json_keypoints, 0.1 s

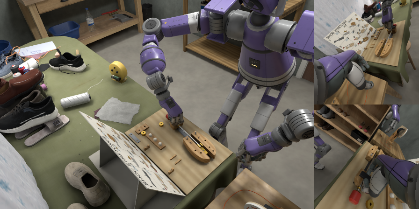R 440 -165 782, -1 -4 -100, 14 99 -4, 5, tips 19 32 107, 18 61 109, 7 45 63, -10 43 56. L 471 213 870, 0 0 -100, -64 76 0, 42, tips 15 -18 124, 24 -75 126, 6 -75 125, -10 -40 66. Base. Camera 1008 325 1595, -50 -53 -68, -67 74 -8
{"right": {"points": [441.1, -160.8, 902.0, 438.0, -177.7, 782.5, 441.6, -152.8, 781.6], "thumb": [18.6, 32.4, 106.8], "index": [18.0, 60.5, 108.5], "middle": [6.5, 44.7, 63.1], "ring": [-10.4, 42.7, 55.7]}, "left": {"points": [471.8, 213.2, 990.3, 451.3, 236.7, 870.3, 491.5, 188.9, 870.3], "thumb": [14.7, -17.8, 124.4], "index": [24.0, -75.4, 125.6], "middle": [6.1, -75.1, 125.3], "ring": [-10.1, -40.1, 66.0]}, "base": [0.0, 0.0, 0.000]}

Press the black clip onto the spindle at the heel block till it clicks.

{"right": {"points": [441.5, -160.7, 892.0, 438.3, -175.2, 772.4, 441.2, -155.4, 771.7], "thumb": [21.0, 57.4, 90.0], "index": [23.9, 35.5, 89.5], "middle": [6.5, 44.8, 63.1], "ring": [-10.4, 42.3, 56.4]}, "left": {"points": [471.6, 213.2, 990.4, 451.0, 236.8, 870.4, 491.4, 188.8, 870.5], "thumb": [14.8, -17.4, 124.4], "index": [23.9, -75.4, 125.6], "middle": [6.0, -75.3, 125.3], "ring": [-10.1, -40.2, 65.2]}}
